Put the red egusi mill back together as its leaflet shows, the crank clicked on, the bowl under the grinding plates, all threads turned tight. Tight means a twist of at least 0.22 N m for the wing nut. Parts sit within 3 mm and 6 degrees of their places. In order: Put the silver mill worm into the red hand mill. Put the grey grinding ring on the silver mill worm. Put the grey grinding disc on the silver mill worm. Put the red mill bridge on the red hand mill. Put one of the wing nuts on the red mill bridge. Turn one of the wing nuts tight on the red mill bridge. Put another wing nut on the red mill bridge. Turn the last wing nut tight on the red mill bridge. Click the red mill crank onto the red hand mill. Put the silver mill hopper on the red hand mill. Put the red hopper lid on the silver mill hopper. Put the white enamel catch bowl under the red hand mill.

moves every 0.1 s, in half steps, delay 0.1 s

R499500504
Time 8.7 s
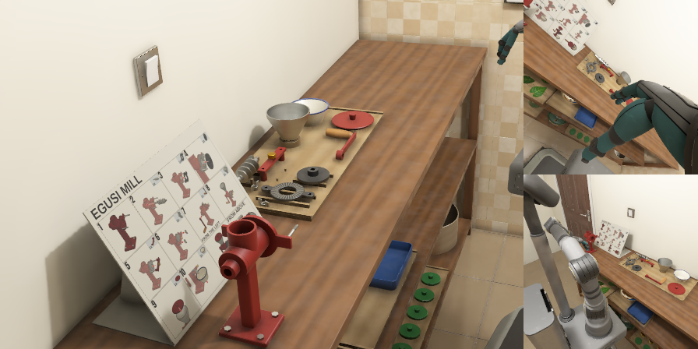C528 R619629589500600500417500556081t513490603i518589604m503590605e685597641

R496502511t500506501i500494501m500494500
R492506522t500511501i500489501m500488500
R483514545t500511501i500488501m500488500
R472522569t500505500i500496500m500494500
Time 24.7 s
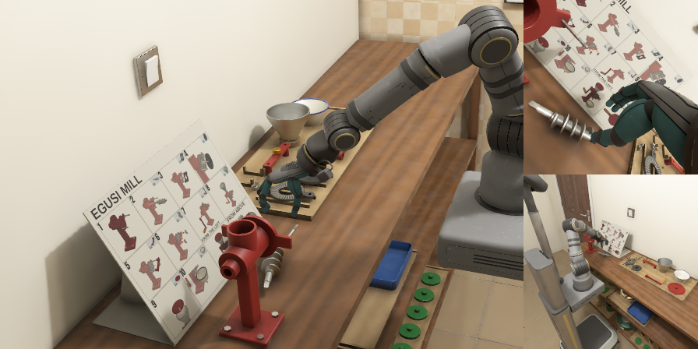C528 R492696569488599498404489525053t512507605i518572606m504573605e587606561

R483560511508480495500
R491534507506486496500
R496514505
R499504504500498500500
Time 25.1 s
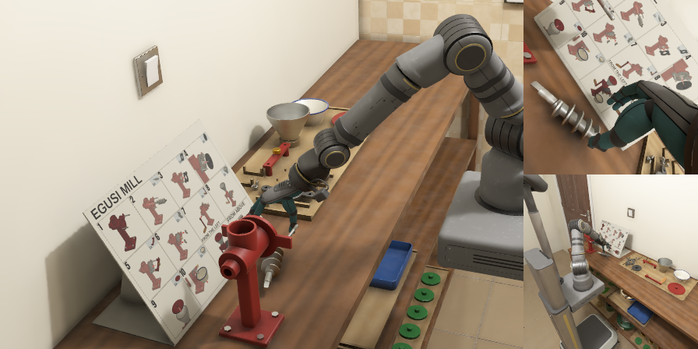C528 R490704571491600501402491515057t512504605i518574605m504574605e581609564

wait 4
R501498503
hold
hold
R499508504
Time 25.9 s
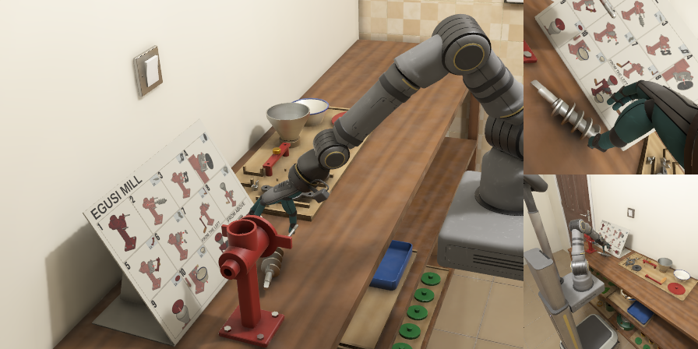C528 R490704571491600501402491515057t512504605i518574605m504574605e580609565

R497520503
R497536503
R497548503
R497556503
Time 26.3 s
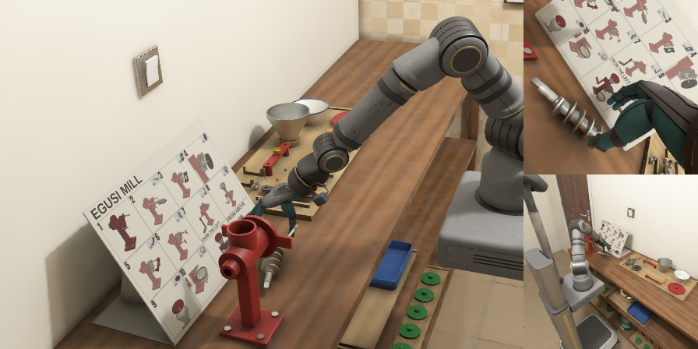C528 R489708571491600501402491515057t512504605i518574605m504574605e577612564

R495556502
R495546502
R497534501
R499522502
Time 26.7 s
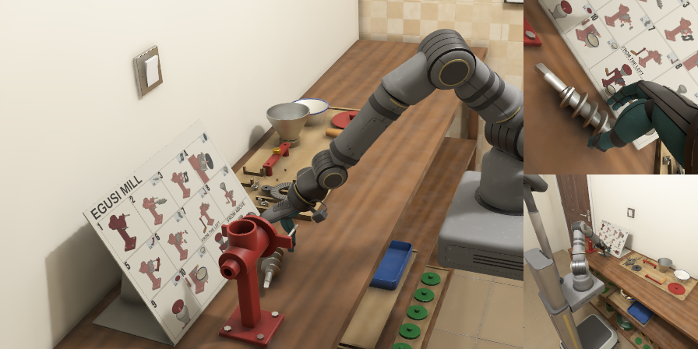C528 R489718571491600501402491515057t512504605i518574605m504574605e572617563

R499514502
hold
hold
hold
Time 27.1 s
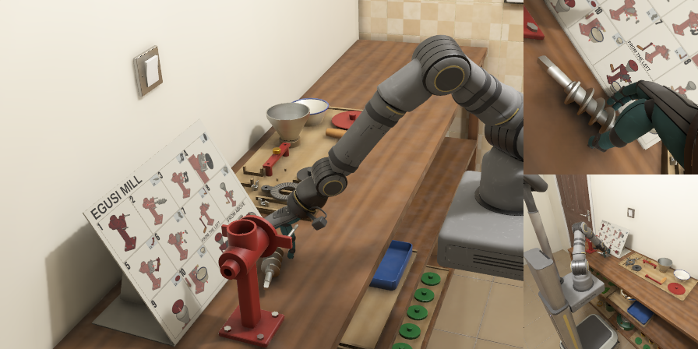C528 R488720571491600501402491515057t512504605i518574605m504574605e571618563

Ri500498500m500497500
Rt500502500i500495500m500495500
hold
Ri500495500m500495500
Rt500502500i500495500m500495500
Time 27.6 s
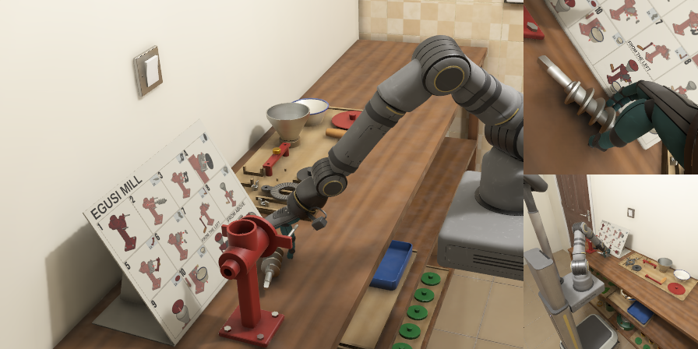C528 R488720571491600501402491515051t513506605i518569605m504569605e571618563

Rt500503500i500495500m500495500
Ri500495500m500495500
Ri500495500m500495500
Rt500503500i500495500m500495500
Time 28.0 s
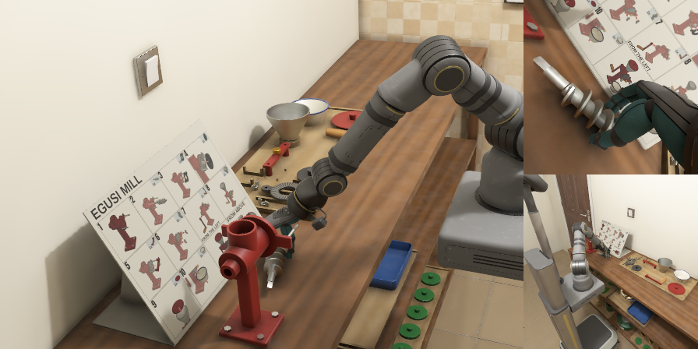C528 R488720571491600501402491515044t513508605i518564605m504564605e571618563

Ri500494500m500495500
Rt500504500i499500500m499500500
Rt500499500i500499500m500499500
Rt501514498i499491498m500495498
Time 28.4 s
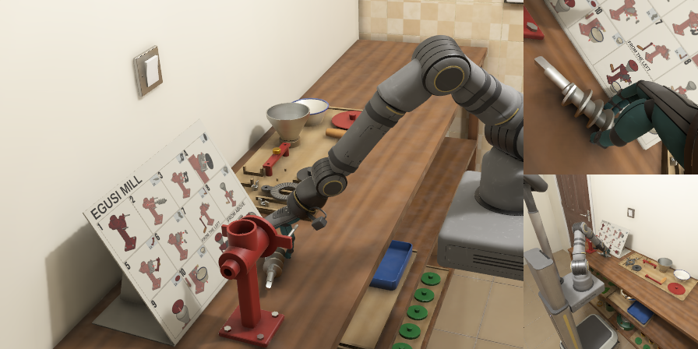C528 R488720571491600501402491515039t513510605i518561606m503561606e571618563

Rt502527493i499481494m500489496
Rt503538488i499475491m500487495
Rt503536488
Rt503538487i500474490m501485495
hold
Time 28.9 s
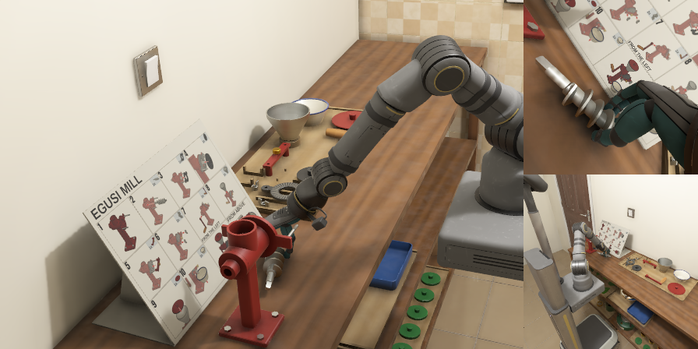C528 R488720571491600501402491515034t513512605i520559605m503559605e571618563

hold
Rt506539487i490478492
hold
Rt511539486i490480491m499484494
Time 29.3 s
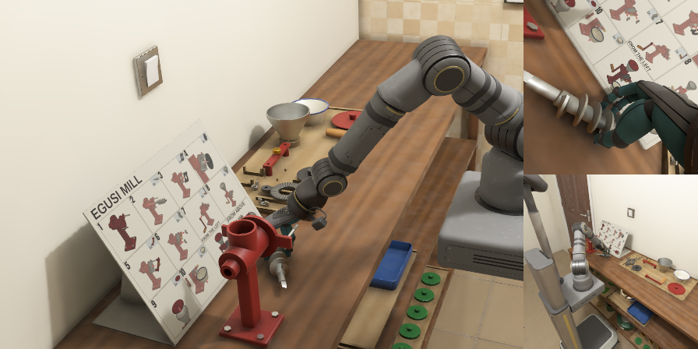C528 R488720571491600501402491515034t507511604i524555605m505560605e571618563

hold
Rt511539486i497476490
R501500503502500501500
Rt504539487m500487496
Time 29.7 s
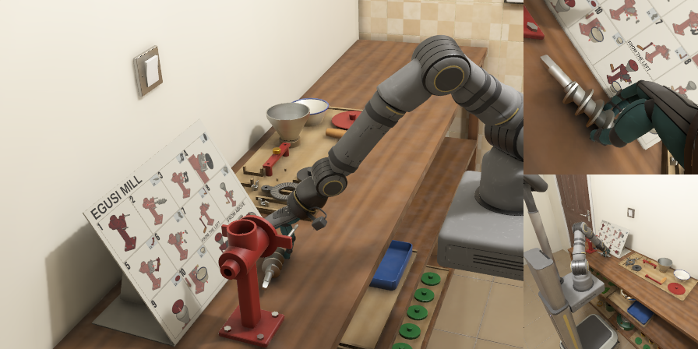C528 R488720571491600501402491515034t516511605i527556605m504558605e571618562

Ri490476489
hold
hold
hold
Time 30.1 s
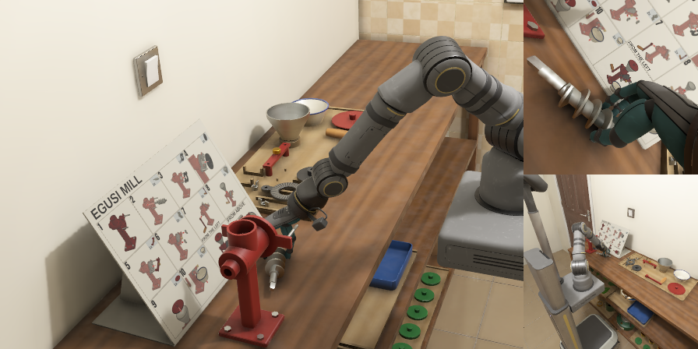C528 R488720571491600502402490515034t514511605i522557605m503558605e571618562

R499498502
R499496502
R499492502
R499480502
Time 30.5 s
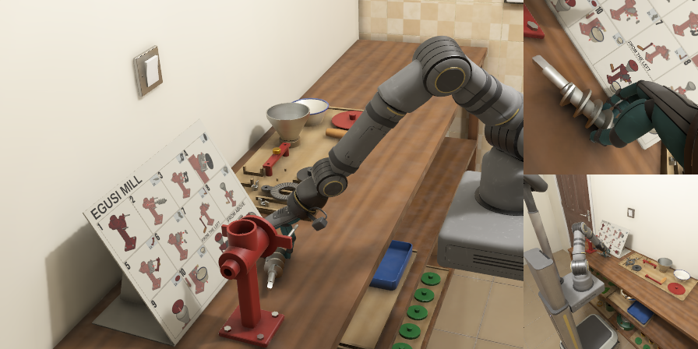C528 R488720571491600502402491515034t514511605i520557605m502557605e571618562

R502466501
R502454501
R502450501
R499454502
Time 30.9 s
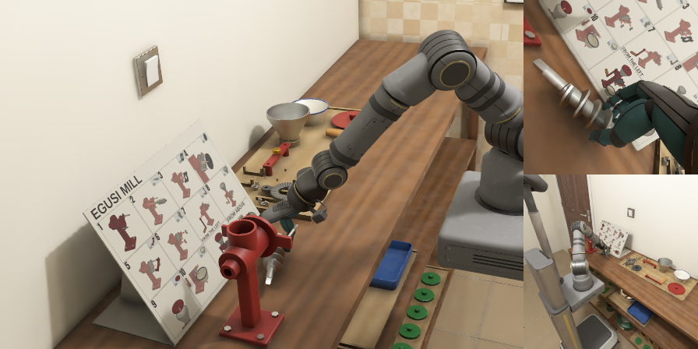C528 R489713571491600502402490515034t515511605i520557605m502557605e575614563

R499464502
R499476502
Rt503540486m502487495
R501494503498500499500
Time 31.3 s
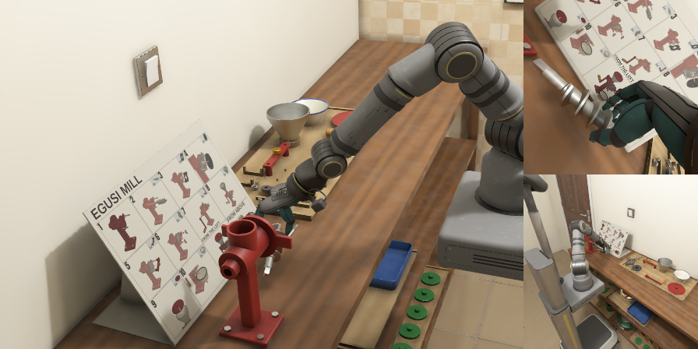C528 R488709571491600502402490515034t515511605i520557605m503557605e577612564

hold
hold
R500498500
R500496500
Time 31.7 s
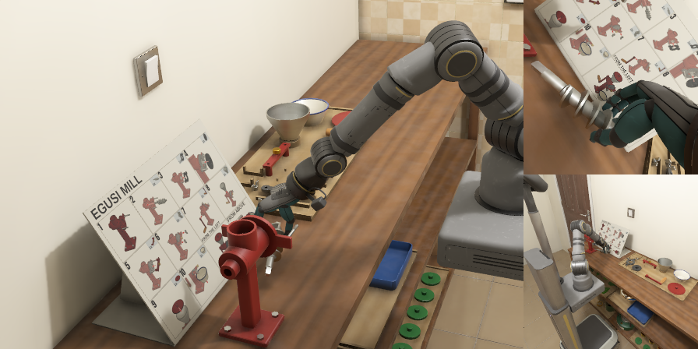C528 R488709571491600502402491515034t514511605i520557605m504557605e577612564

R503488499498502499500
R506476496496506499500
R512454492494512498500
R516436487491518495500
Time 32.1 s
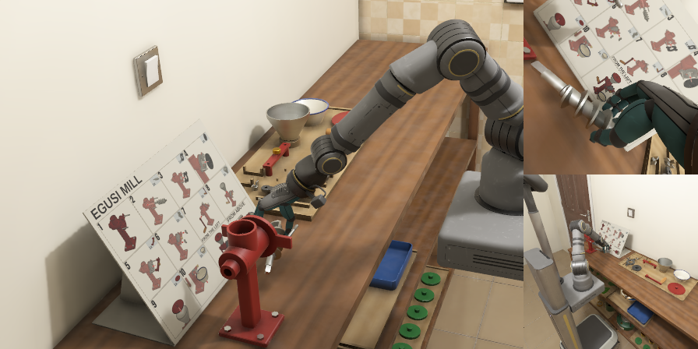C528 R489706571492600500402492518034t514511605i520557605m504557605e579611563

R522414481489522494500
R526404478488526491500
R526404478488526491500
R522416482490524492500
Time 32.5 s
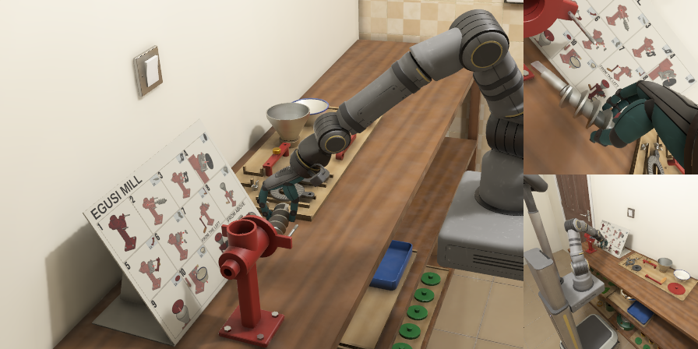C528 R493690566496600495405498532034t514511605i520557605m504557605e589606561

R516436487493518495500
R511454493495512496500
R506474496
hold
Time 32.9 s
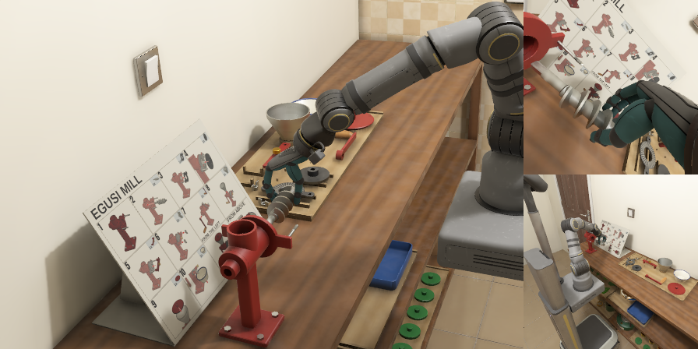C528 R496682564498600492408501540034t514511605i520557605m504557605e594604561

hold
hold
R495498492498502499500
R489498479497502497500
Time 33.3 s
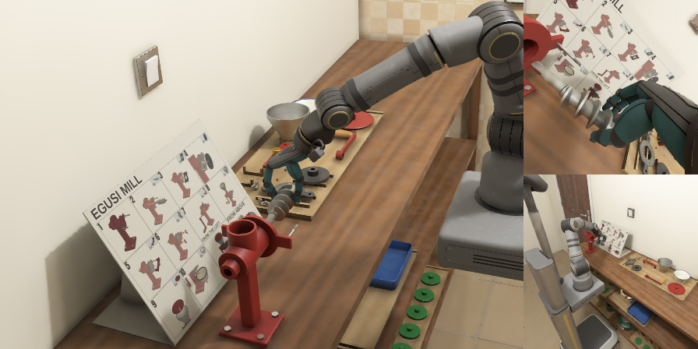C528 R496681564498600491409502541034t514511605i520557605m504557605e594604561

R478498457496502494500
R472500445494500493500
R468500439494500493500
R471500442
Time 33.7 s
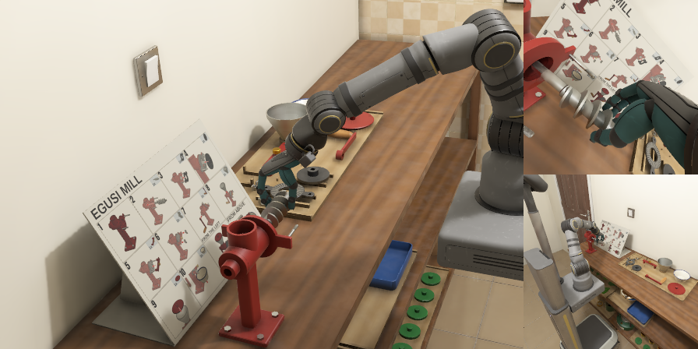C528 R491681555502599489409506542034t514511605i520557605m504557605e589607557

R478500456497500497500
R487498472
R493496489
hold
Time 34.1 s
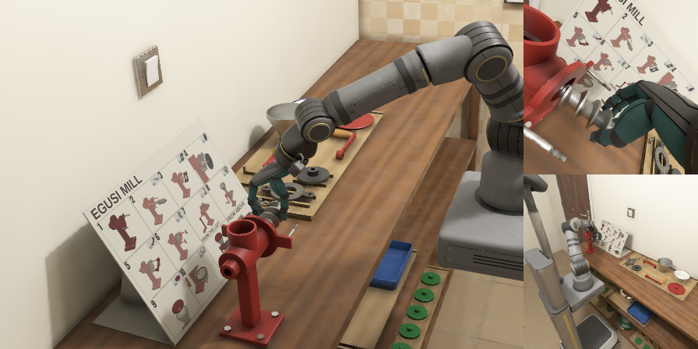C528 R488682548504599488409508542034t514511605i520557605m504557605e586610554

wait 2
R500498500
R498498495
R495498492
R495498490
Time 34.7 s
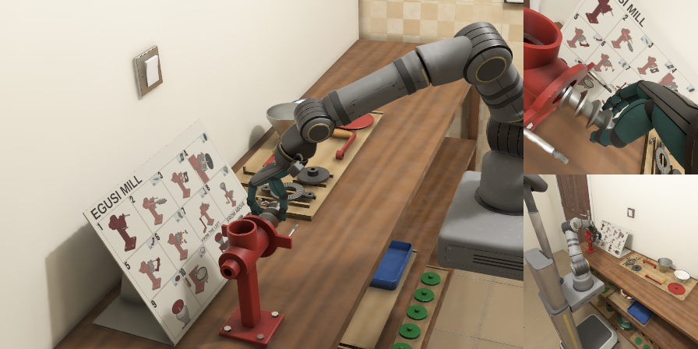C528 R488682547503599488409508542034t514511605i520557605m504557605e586611554

R495498490
R495498490
R493496489
R493496489
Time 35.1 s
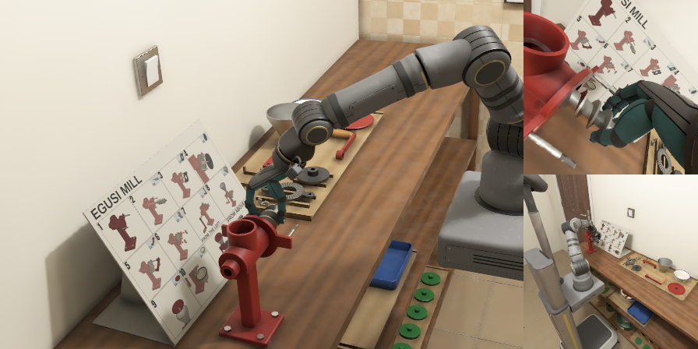C528 R487682546504599488409508541034t514511605i520557605m504557605e585611553

R495496490
R495498490
R495498490
R495498490
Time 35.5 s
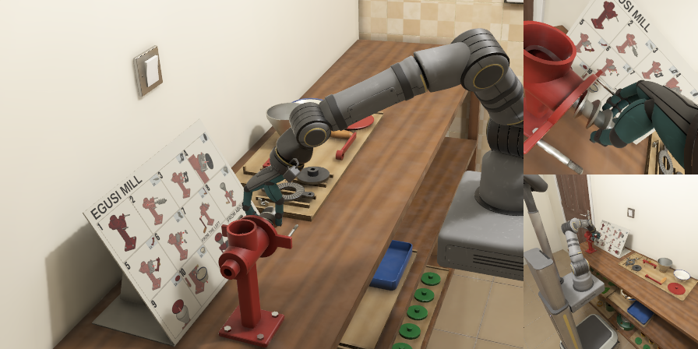C528 R486682543503599488409508541034t514511605i520557605m504557605e584613552

R493496489
R493496489
R493498489
R495498490
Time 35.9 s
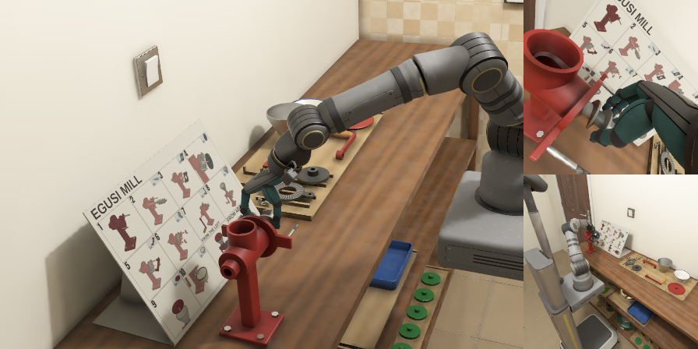C528 R485682541503599488409508541034t514511605i520557605m504557605e583614551

R495496490
R495496490
R495496490
R495498490
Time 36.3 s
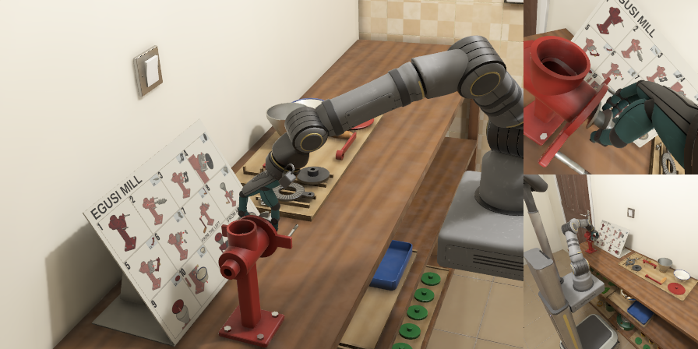C528 R484682538503599488409508541034t514511605i520557605m504557605e582615550

R495498490
R494498487
R494498487
R495498490497498501500
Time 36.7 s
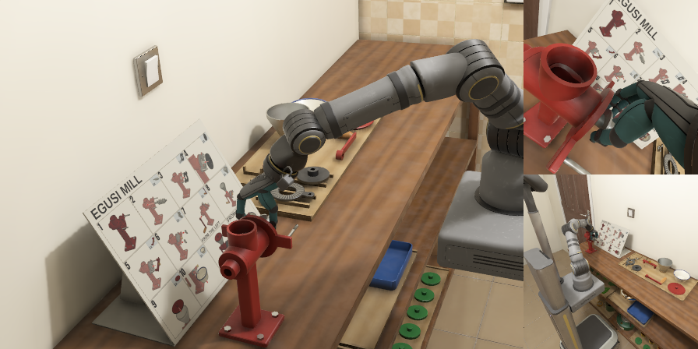C528 R483682536503599488409508541034t514511605i520557605m504557605e582616549

hold
hold
R498496499500500500500t504539487
R498498499t502519497i498488497m500494498
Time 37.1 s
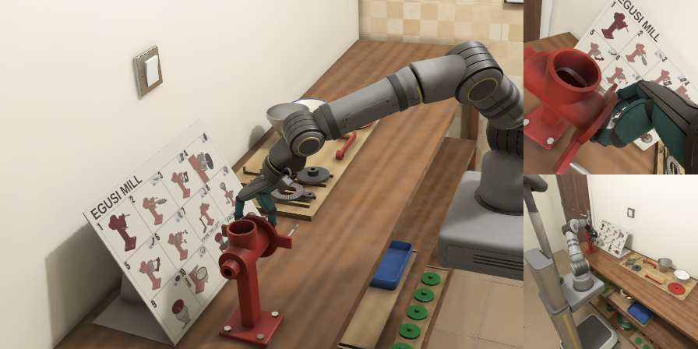C528 R482682535503599487409508541034t514511605i520557605m504557605e581617549

Rt500499500i501500500m500500501
R500498500i500501500m500501500
Rt500499500i501502500m500502500
Rt500499500i501503500m500503500
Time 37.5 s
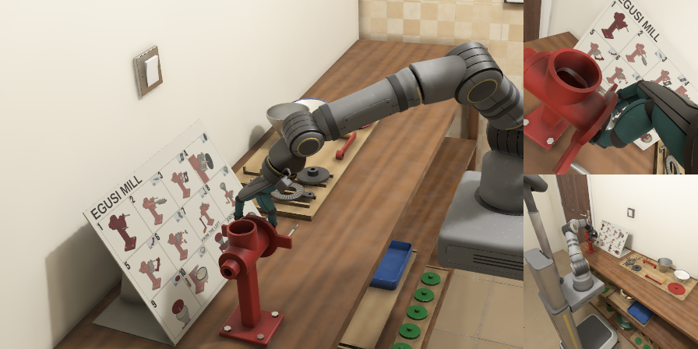C528 R482682535503599487409508541038t514508605i519558606m504558606e581617549

Rt500498500i501504500m500504500
Rt500499500i500508500m500507500
Rt500502500i499509500
Rt499505500i498509500
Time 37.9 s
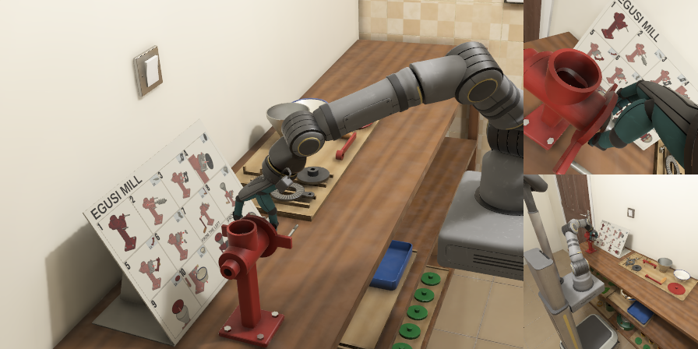C528 R482682535503599487409508541045t513506605i519563605m504565606e581617549

Rt499506500i498508500
Ri499505499m499500499
Rt500504499
R500496504t500504500
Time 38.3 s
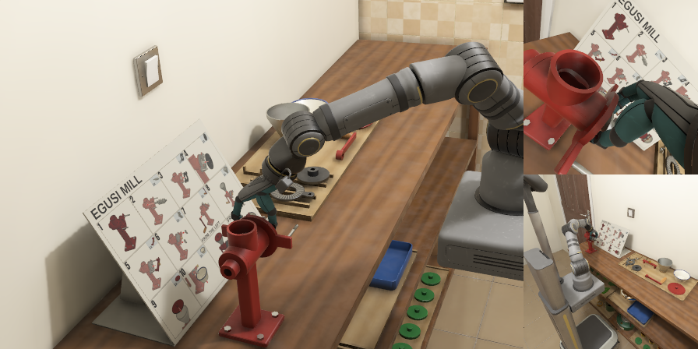C528 R482682535503599487409508541045t513510605i517570605m503566605e581617549

R500488504t500505500i500499500
R502478507i501497501
R506470513502500501500t500505500i501496501
R516468525506500502500
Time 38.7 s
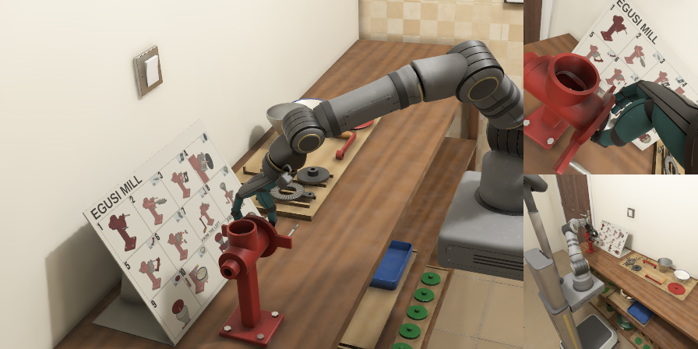C528 R483679535503599488409508541041t513513605i518568605m503566605e582616549

R530468539510500502500
R542474548514500503500t500499500
R548484554516500504500t500498500
R543494550514500503500
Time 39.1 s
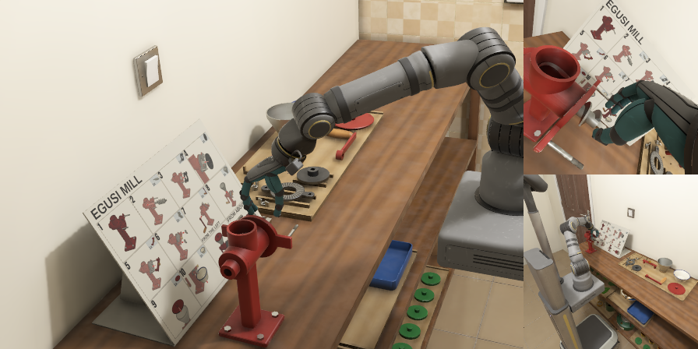C528 R488674542501600493409504541039t513515605i518566605m503566605e587612551

R534498541512500502500
R521498525
hold
hold
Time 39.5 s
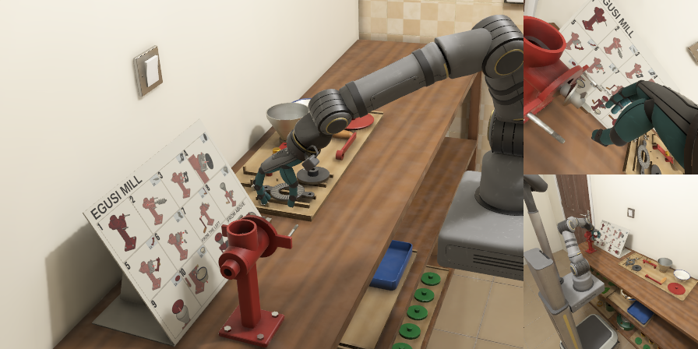C528 R493674548500600500409500541040t513513605i518566605m503566605e594607553

hold
R499500504t500501500i500499500
Rt500506500i500494500m500494500
Rt500512500i500488500m500489500
Rt500512500i500488500m500489500
Rt500508500i500494500m500492500
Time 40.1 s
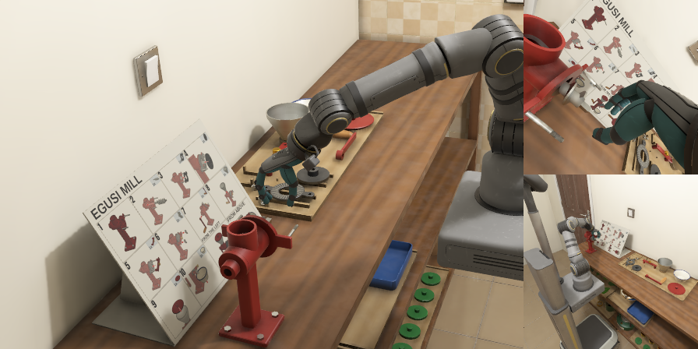C528 R493674548500600500409500541026t513520605i518559606m503559605e593607553

Rt501509497i499493498m500497499
Rt500501500i500497500m500498500
Rt500504499i500496499
Rt501514495i500490497m500495499
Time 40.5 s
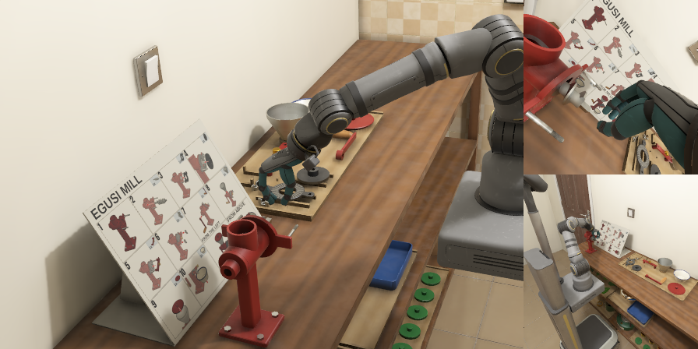C528 R493674548500600500409500541012t513528604i518551605m503554605e593607553

Rt500500501i500499500m500498500
Rt500504499i500497499m500498499
Rt501511496i499492497m501495498
Rt499495501i500503501m500500501
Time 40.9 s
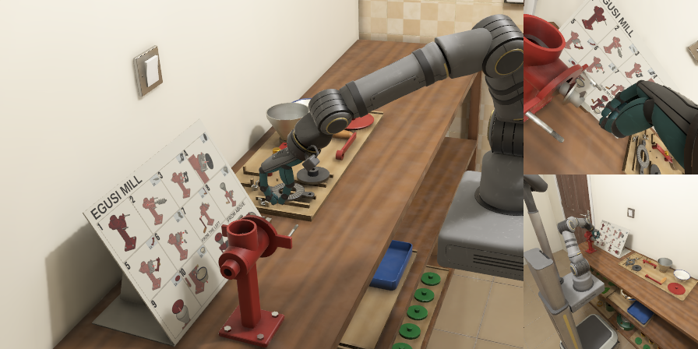C528 R493674548500600500409500541003t513533603i518547604m503551604e593607553

hold
hold
R501502503
R501506503
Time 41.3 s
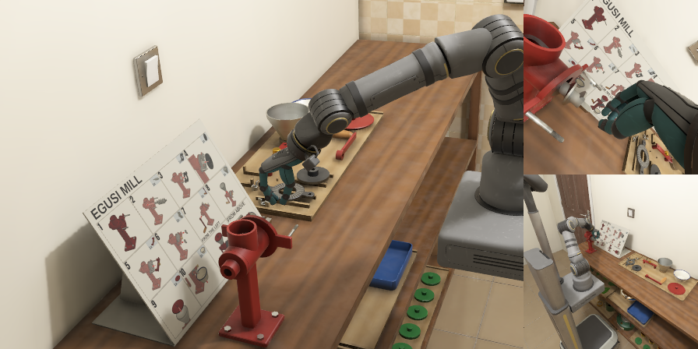C528 R493674548500600500409500541009t512529604i518550605m503551605e593607553

R500512504
R500520504
R500528506
R500530504501498498500
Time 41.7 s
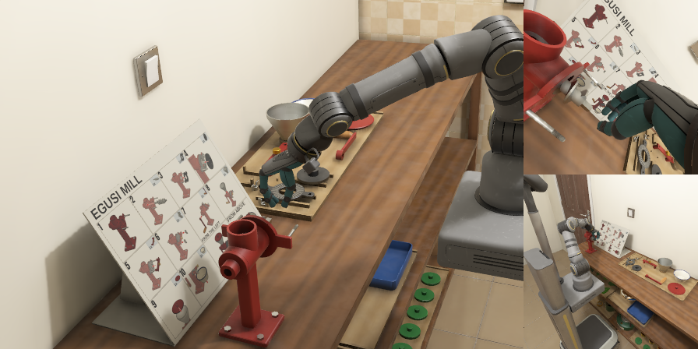C528 R493676549500600500409500541010t512528604i518550605m503551605e593608553

R500526504
R501520503
R500512504
hold
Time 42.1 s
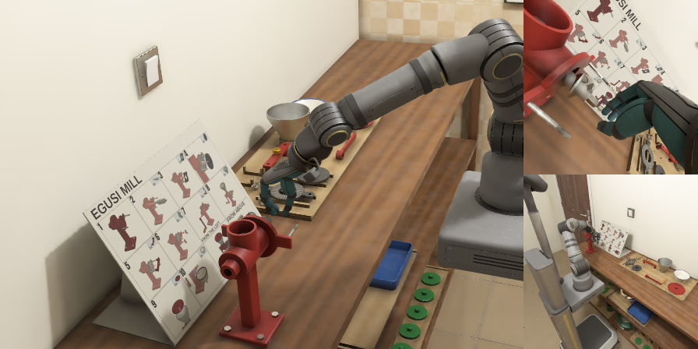C528 R493681549501600500409500541010t512528604i518550605m503551605e592609552

hold
hold
hold
R498500499
R498500495
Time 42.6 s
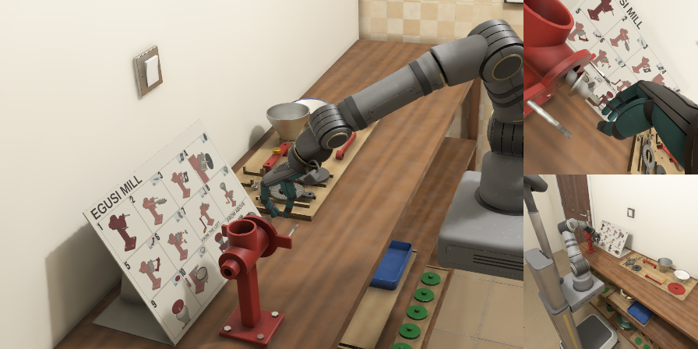C528 R493682549500600500409500541010t512528604i518550605m503551605e592609551

R495500492
R495498490
R493498489
R493498489
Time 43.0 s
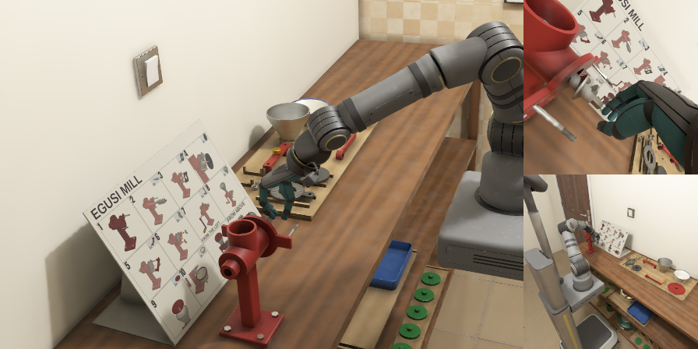C528 R492682547501600500409500541010t512528604i518550605m503551605e591610550

R493500489
R493500489
R496500488
R495500490
